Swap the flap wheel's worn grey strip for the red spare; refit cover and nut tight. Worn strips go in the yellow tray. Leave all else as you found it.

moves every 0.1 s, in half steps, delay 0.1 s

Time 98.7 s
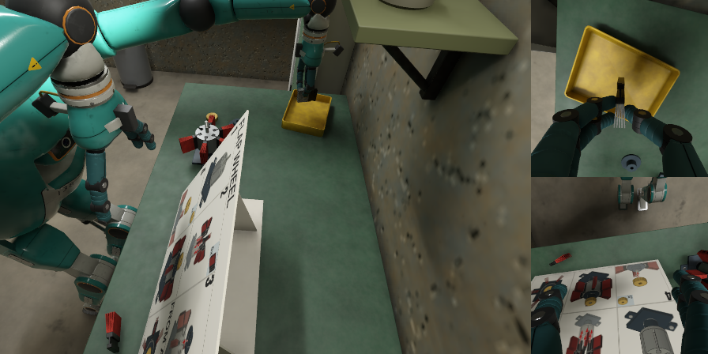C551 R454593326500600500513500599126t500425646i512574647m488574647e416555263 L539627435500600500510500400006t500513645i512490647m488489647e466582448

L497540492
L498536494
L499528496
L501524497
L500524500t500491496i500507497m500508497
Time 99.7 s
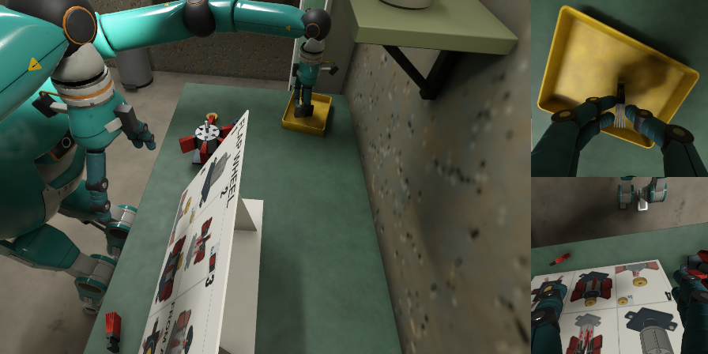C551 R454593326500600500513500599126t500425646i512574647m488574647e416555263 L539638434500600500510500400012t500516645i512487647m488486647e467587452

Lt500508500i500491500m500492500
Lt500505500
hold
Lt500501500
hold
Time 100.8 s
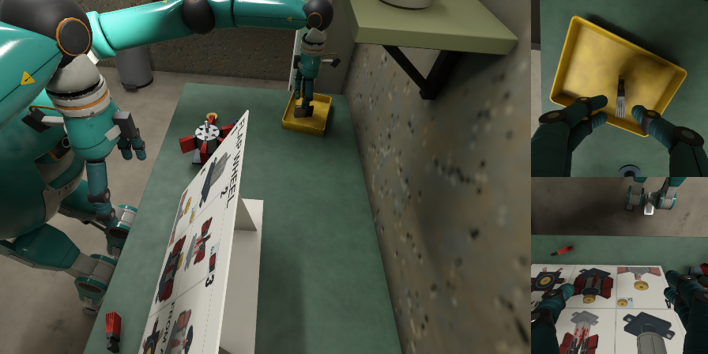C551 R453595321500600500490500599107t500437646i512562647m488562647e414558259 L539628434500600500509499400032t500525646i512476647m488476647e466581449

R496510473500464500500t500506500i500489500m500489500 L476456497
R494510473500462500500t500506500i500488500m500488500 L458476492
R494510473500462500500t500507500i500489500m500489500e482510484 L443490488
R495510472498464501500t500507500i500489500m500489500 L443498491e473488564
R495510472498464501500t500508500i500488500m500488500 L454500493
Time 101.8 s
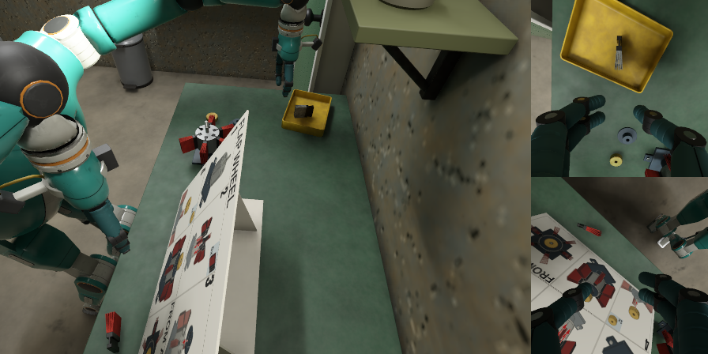C551 R451601305500600500425500566048t500461646i512526647m488526647e406566249 L523620431501600500510500400034t500526646i512475647m488475647e459576466

R496510473500462500500t500512500i500496500m500496500
R495510472500462500500t500512500
R495510472500464500500t500507498i500493498m500493498
R494512473498464501500t500504500i500499500m500499500
R494512473498462501500t500502500i500501500m500501500
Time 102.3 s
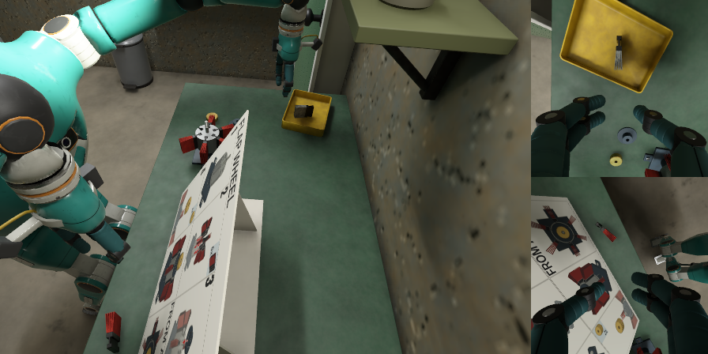C551 R450604298500600500408500539028t500475645i512520646m488520646e401570246 L523620431500600500510500400034t500526646i512475647m488475647e459576466

R496514473500462500500e476504490
R496514473500462500500t500501500
R495516472500464500500
R495522472500464500500
R495526472500462500500
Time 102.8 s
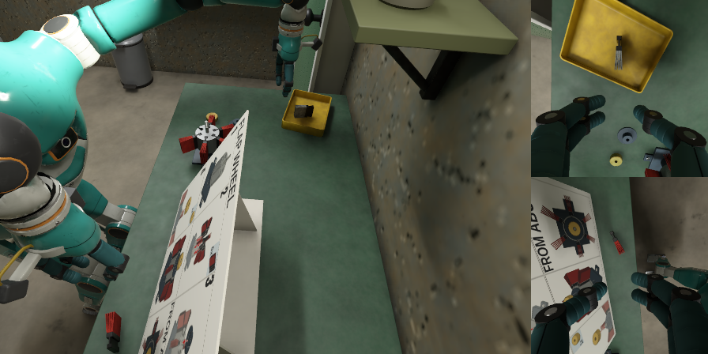C551 R449608291500600500400500505029t500476646i512522647m488522647e394572243 L523620431500600500510500400034t500526646i512475647m488475647e459576466

R496532473500462500500
R495544475500464500500
R495556475500466500500
R496560483500476500500
R499556491500486500500
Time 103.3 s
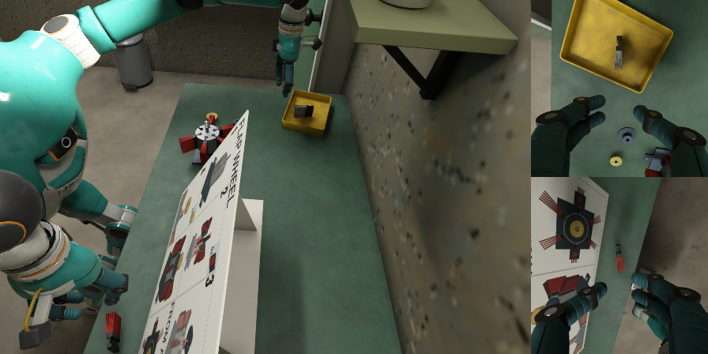C551 R448620284500600500404500472029t500476646i512522647m488522647e387576240 L523620431500600500509500400034t500526646i512475647m488475647e459576466

R499534496
hold
hold
hold
R501518502t500503500i500498500m500498500
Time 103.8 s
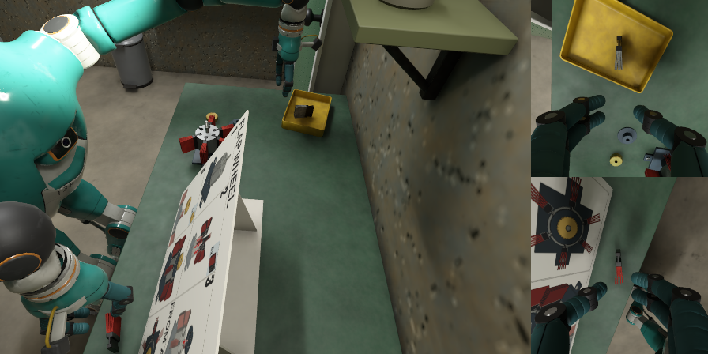C551 R448626283500600500405500468029t500476646i512522647m488522647e386576240 L523620431500600500510500400034t500526646i512475647m488475647e459576466

R503536501500498500500t500506498i500496499m500496499
R502542499t500502500i500498500m500498500
R500540500500498500500t500499500i500500501m500500501
R500538500i500501501m500501501
R500532500i500501500m500501500
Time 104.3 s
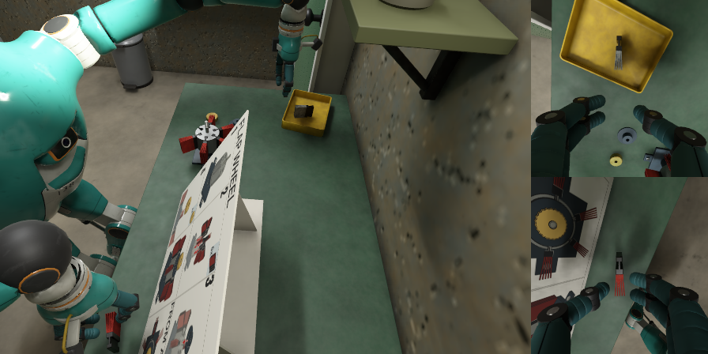C551 R448636283500600500406500466025t500478645i512521647m488521647e387578239 L523620431500600500509500400034t500526646i512475647m488475647e459576466

R500518500
hold
R500500500
Rt500504500i500496500m500496500
Ri500495500m500495500
Rt500504500i500495500m500495500
Rt500504500i500495500m500495500
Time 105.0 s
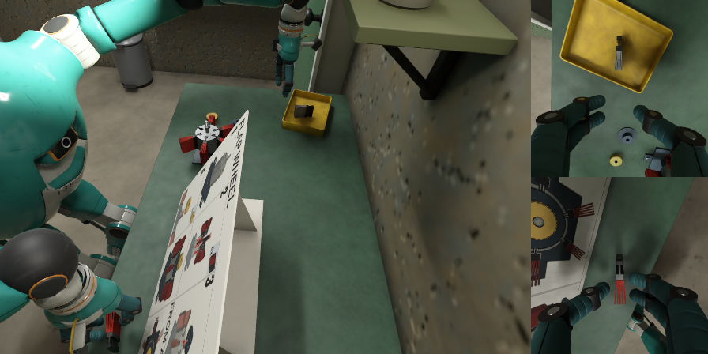C551 R448639283500600500406500467020t500481645i512518647m488518647e387578239 L523620431500600500509500400034t500526646i512475647m488475647e459576466

Rt500504500i500495500m500495500
Rt500504500i500495500m500495500
Rt500504500i500495500m500495500
Rt500504500i500495500m500495500
Rt500501500i500499500m500499500
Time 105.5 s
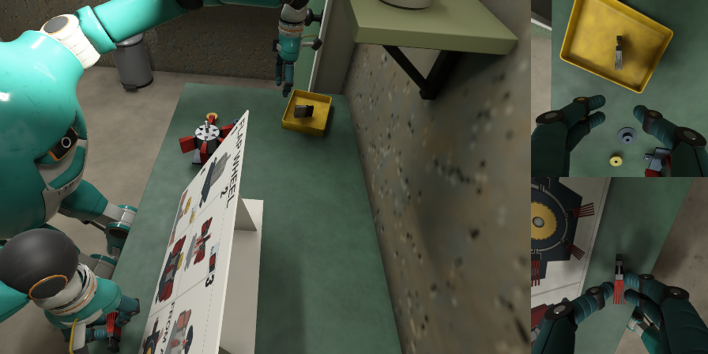C551 R448639283500600500406500467009t500486646i512512647m488512647e387578239 L523620431500600500509500400034t500526646i512475647m488475647e459576466

Rt500505498i500496498m500496498
Rt500510495i500493496m500493496
Rt500513494i500490495m500490495
Ri500491496
Rm500490496
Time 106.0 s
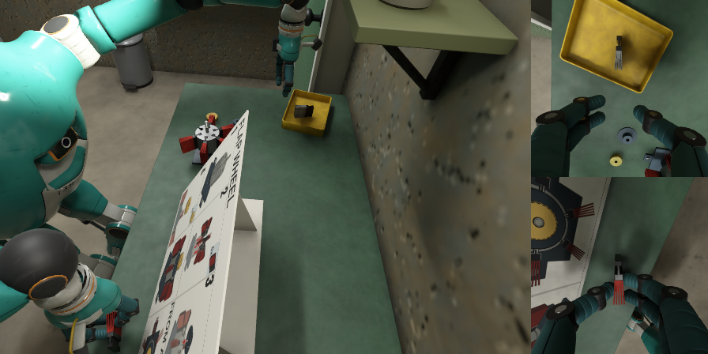C551 R448639283500600500406500467006t500487645i512510646m488511646e387578239 L523620431500600500510500400034t500526646i512475647m488475647e459576466

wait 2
R500482500
R500460500
R500436500
R501416502
R502408506
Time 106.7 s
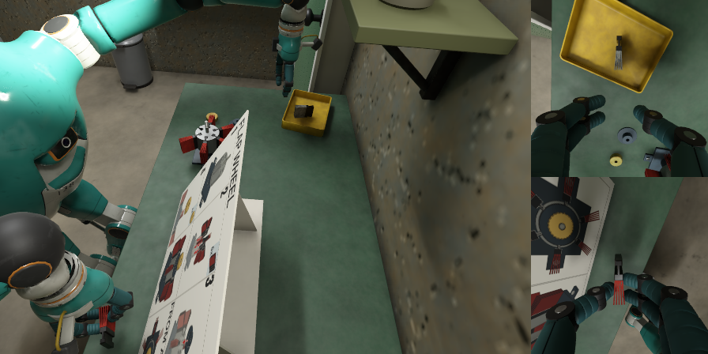C551 R448625283500600500406500467006t500487645i512510646m488511646e387577240 L523620431500600500510500400034t500526646i512475647m488475647e459576466

R503410512500498500500e522478511
R505426528500494500500
R507446546500492500500
R512470567498488501500
R514486588498484501500
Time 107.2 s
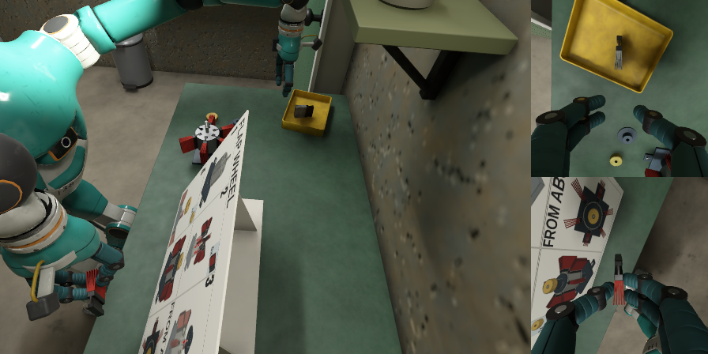C551 R450608296500600499409500459006t500487645i512510646m488511646e397572244 L523620431500600500510500400034t500526646i512475647m488475647e459576466

R516494598500482500500e575480539
R517498602501482502500e575476546
R515500604501482502500
R515500604500482500500
R516500605502482499500
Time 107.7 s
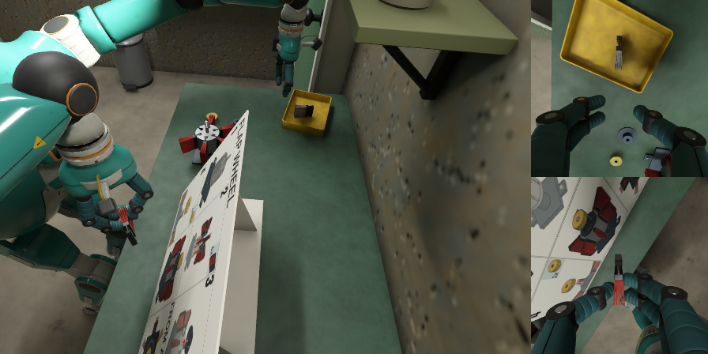C551 R453607321499600499416499445006t500487645i512510646m488511646e419566257 L523620431500600500509500400034t500526646i512475647m488475647e459576466

R518500604502482499500e568482572
R517500602500482500500e563482578
R515500604500482500500e560486585
R515500604501482502500e556492585
R517498602503482501500e548492588
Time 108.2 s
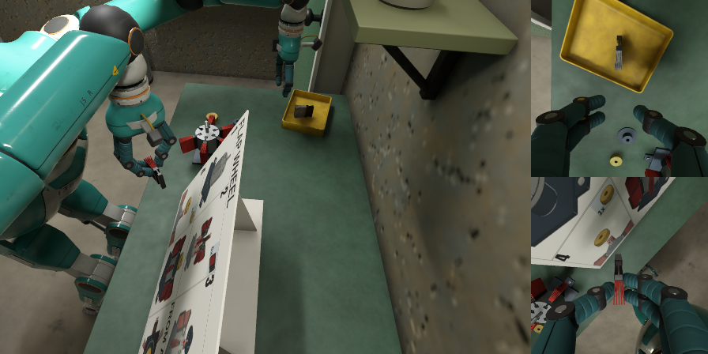C551 R457607350499600498427498432006t500487645i512510646m488511646e436563280 L523620431501600500510500400034t500526646i512475647m488475647e459576466

R515500604502482499500e541494593
R515502604500482500500e535496597
R515500604500482500500e528498597
R517500602500482500500e520500597
R514500599502482499500e513500597
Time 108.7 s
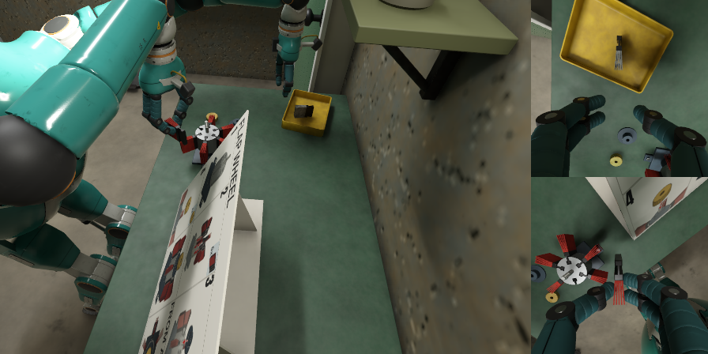C551 R461607378498600498440497420006t500487645i512510646m488511646e445562307 L523620431500600500510500400034t500526646i512475647m488475647e459576466

R513502593502484499500e507504592
R511514577500486500500e504510577
R508526555500490500500
R504536531
R503540515502498499500
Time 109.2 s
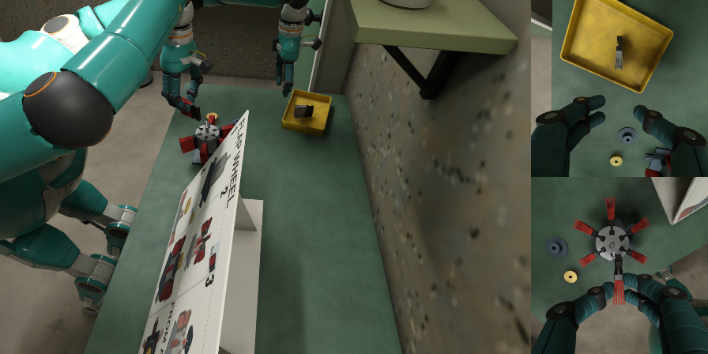C551 R463613397498600498449497414006t500487645i512510646m488511646e447565325 L523620431500600500510500400034t500526646i512475647m488475647e459576466

R501526504
R500508500
hold
R500500500
R500502500
R500510500501498502500
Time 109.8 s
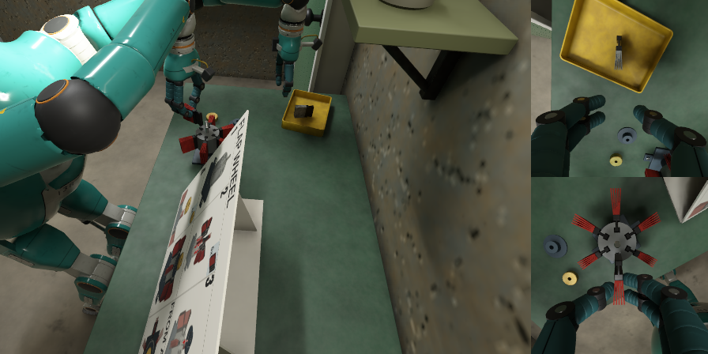C551 R463616397499600498449498414006t500487645i512510646m488511646e448567325 L523620431500600500509500400034t500526646i512475647m488475647e459576466

R498516501
R498514501502498499500
R500510500
R500508500
R500510500
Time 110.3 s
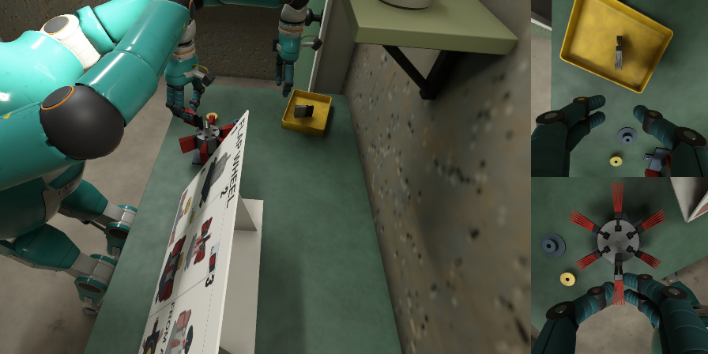C551 R463619397499600499450499413006t500487645i512510646m488511646e449569325 L523620431500600500510500400034t500526646i512475647m488475647e459576466

R500508500
hold
hold
hold
R500510500
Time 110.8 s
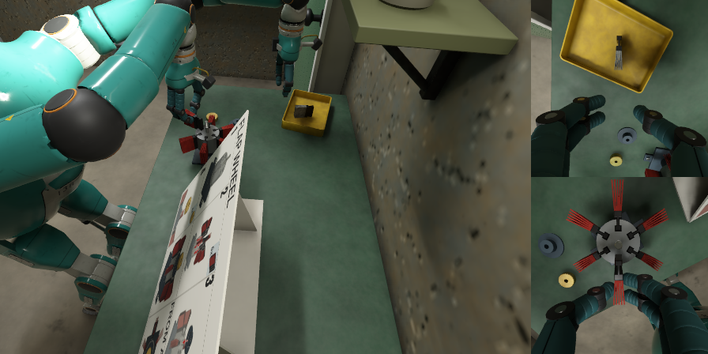C551 R463620397499600499450499413006t500487645i512510646m488511646e449569324 L523620431500600500510500400034t500526646i512475647m488475647e459576466

R500522500e502504499
R500528500
R500526500
R500522500
R500518500
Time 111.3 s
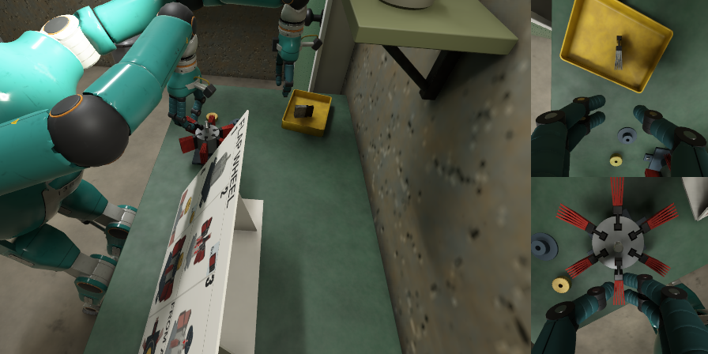C551 R463627397499600499450499413006t500487645i512510646m488511646e450572324 L523620431500600500509500400034t500526646i512475647m488475647e459576466

R500516500
R500512500
R500506500
hold
hold
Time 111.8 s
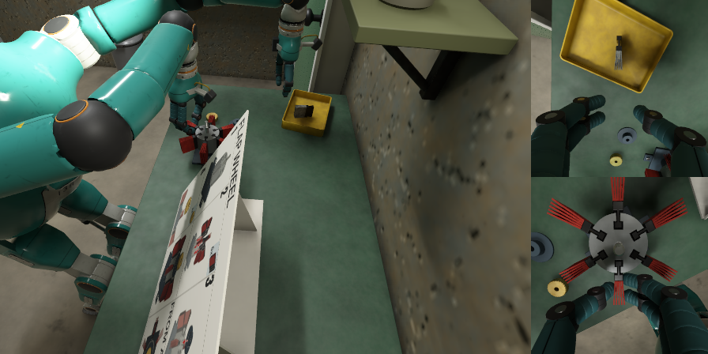C551 R463629397499600499450499413006t500487645i512510646m488511646e450573324 L523620431500600500510500400034t500526646i512475647m488475647e459576466

Rt500506498i500496499m500495498
Rt500500501i500500501m500499500
Rt500498500i500502500m500502500
Rt500497500i500503500m500503500
Rt500497499i500504499m500504499
Rt500493500i500508500m500508500
hold
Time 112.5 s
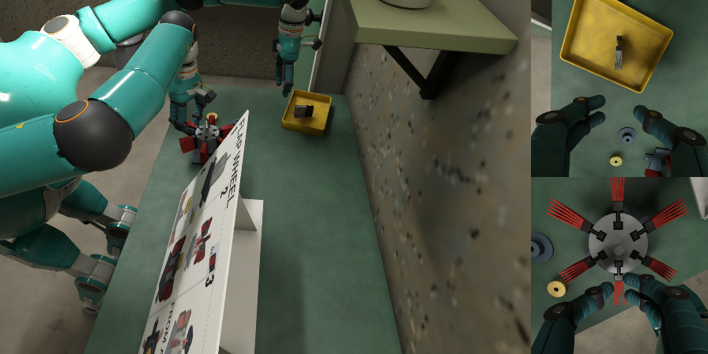C551 R463629397499600499450499413014t500483645i512514646m488515646e450573324 L523620431500600500510500400034t500526646i512475647m488475647e459576466

Ri500506500
Ri500503500
hold
R500492500
R500474500
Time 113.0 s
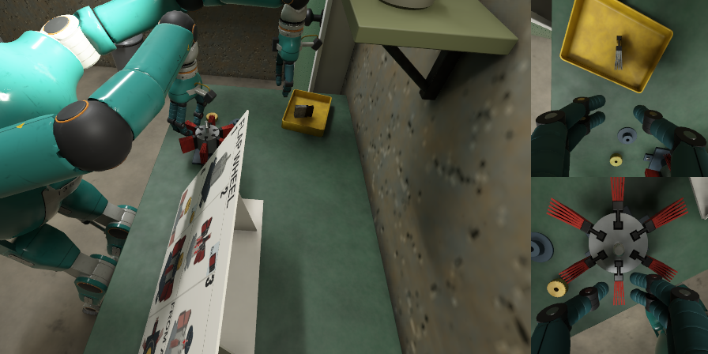C551 R463628397499600499450499413026t500478645i512521646m488521647e450573324 L523620431500600500509500400034t500526646i512475647m488475647e459576466

R500452500
R500434500e486460507
R499428496500502500500
R497434488500504500500
R492452471500508500500 L491502497501494502500
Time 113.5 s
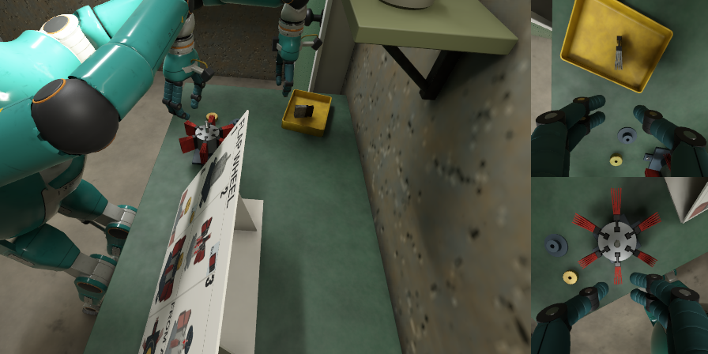C551 R463612396499600499449499414026t500478645i512521646m488521647e447565324 L523620431500600500510500400034t500526646i512475647m488475647e459576466

R488468455500514500500 L474502491500484500500
R484484434500518500500 L462502487500474500500
R478492418500524500500e490488415 L451502485500468500500
R477496406500528500500e482486406 L447502483500466500500
R475496403500528500500e476490405 L447502483498468501500
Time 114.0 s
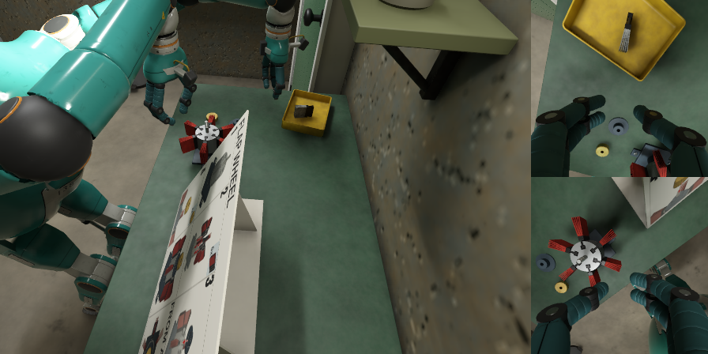C551 R458607375500600500431500427026t500478645i512521646m488521647e444561304 L511621427501600500536500407034t500526646i512475647m488475647e455575473

R474498402498528501500e472496405 L448504484498468501500
R475498403498528501500e466498407 L448502484498466501500
R475496403500528500500e460500409 L447506483499466503500
R475496403500526500500e454504411 L449512482501466502500
R476496405498526501500e448504417 L453524484500468500500
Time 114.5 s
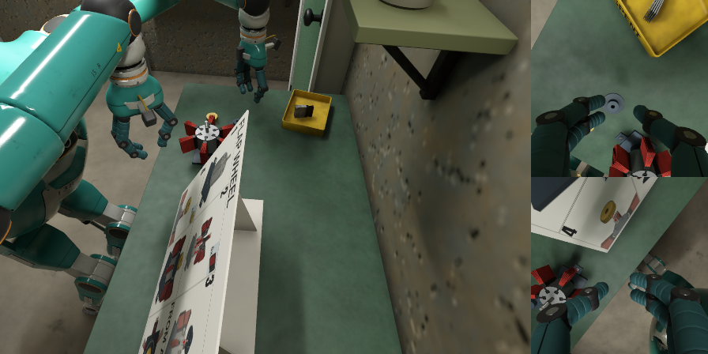C551 R452606350500600501416500445026t500478645i512521646m488521647e434561278 L498622423500600500560500420034t500526646i512475647m488475647e450574479

R476498408498526501500e443504423 L459538487498474501500
R479496420500524500500 L471544493498482501500
R483498436500518500500 L485546496500490500500
R489498459498512501500 L493536497501496502500
R495500482
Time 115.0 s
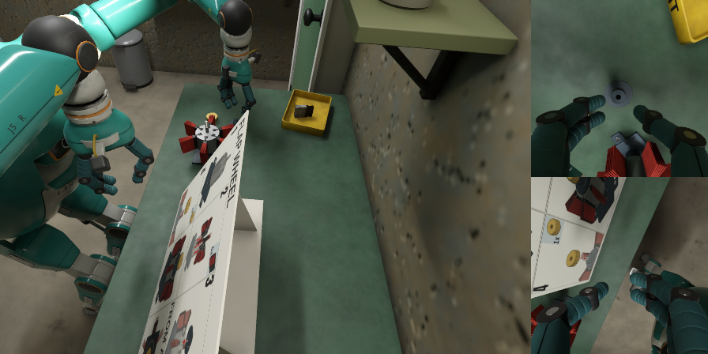C551 R447606331500600501407500463026t500478645i512521646m488521647e421563262 L492633420500600500572500430034t500526646i512475647m488475647e449577481

L501504502
R501500502
L500500500
L500506500t500499500i500501500m500501500
L502520499
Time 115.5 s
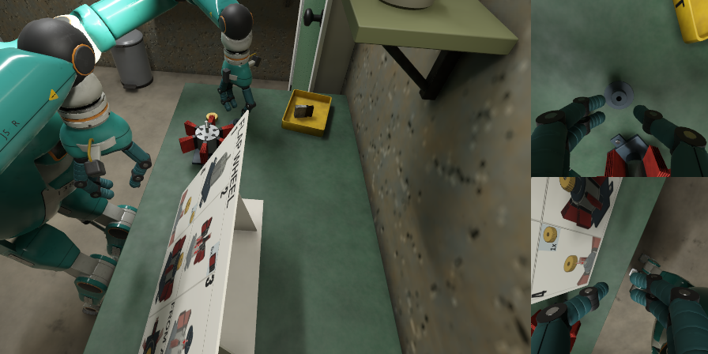C551 R447606330500600500407500463026t500478645i512521646m488521647e421563261 L492634421500600500572500430033t500526646i512475647m488475647e449577481

L503530501
L503532501
L500530500
L500528500
L500522500
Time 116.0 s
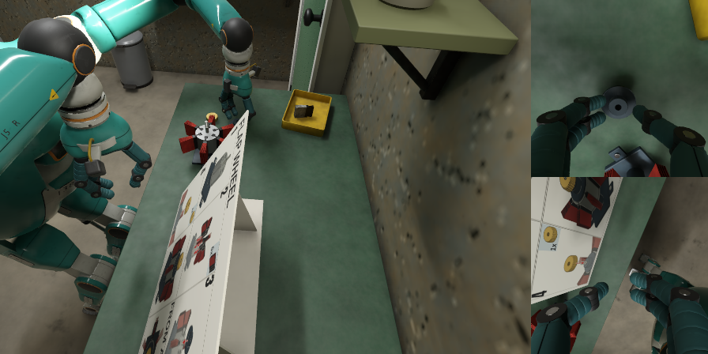C551 R447606330500600500407500463026t500478645i512521646m488521647e421563261 L492642421500600500572500430032t500525646i512476647m488476647e450580482

hold
hold
Lt500496500i500505500m500505500
Lt500488500i500513500m500513500
Lt500488500i500513500m500513500
L500500500t500497499i500503499m500503499
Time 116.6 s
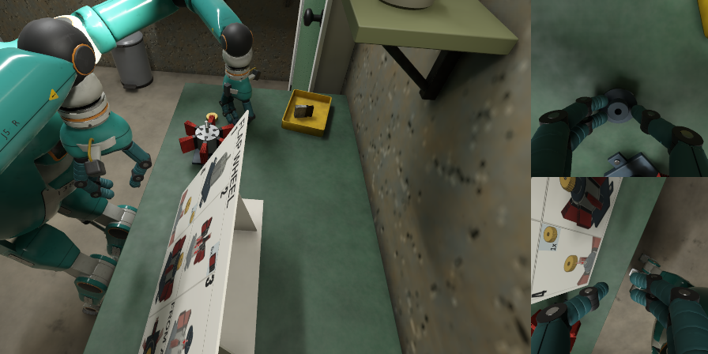C551 R447606331500600500407500463026t500478645i512521646m488521647e421563261 L492643421500600500572500430018t500518646i512483648m488483648e450581482

Lt500494497i500505497m500505497
Lt500488494i500509495m500509495
Lt500485493i500511495m500511495
Lt500486494i500510496
Lt500486494i500510496m500511496
